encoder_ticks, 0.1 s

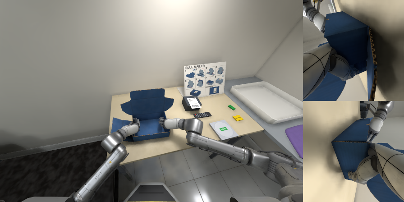R joints 21 49 -60 119 21 -25 -38, 549 -101 38, 75 16 -64, -18 98 4, 14, tips 17 38 132, 25 69 135, 6 67 134, -11 66 131. L joints -6 22 -36 121 -2 -36 -60, 537 129 45, 89 15 -42, -14 99 5, 0, tips 17 -43 133, 25 -56 134, 7 -55 134, -11 -55 130. Torso joints 765. Base. Head 0 45. Camera 133 -1 667, 71 0 -71, 0 -100 0
2290,2611,1369,3403,2290,1761,1620,14,17,38,132,25,69,135,6,67,134,-11,66,131,1980,2295,1639,3426,2026,1641,1369,0,17,-43,133,25,-56,134,7,-55,134,-11,-55,130,765,0,0,2048,2048,2560

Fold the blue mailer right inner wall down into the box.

2294,2614,1369,3406,2293,1758,1622,0,14,57,125,23,55,131,6,63,132,-11,66,131,1969,2290,1641,3408,2013,1675,1358,0,22,-80,112,20,-36,125,6,-45,129,-11,-51,128,764,0,0,2048,2048,2559
